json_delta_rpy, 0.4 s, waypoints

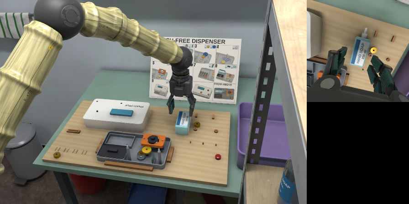R 701 -733 120, 0 1 -100, -21 -98 -1, 68. Base. Camera -253 -736 866, 80 10 -59, 6 -99 -8

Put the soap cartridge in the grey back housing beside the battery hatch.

{"arm": {"position": {"x": 3.9, "y": -5.4, "z": -59.3}, "rotation": {"roll": -0.4, "pitch": -0.1, "yaw": 2.0}}}
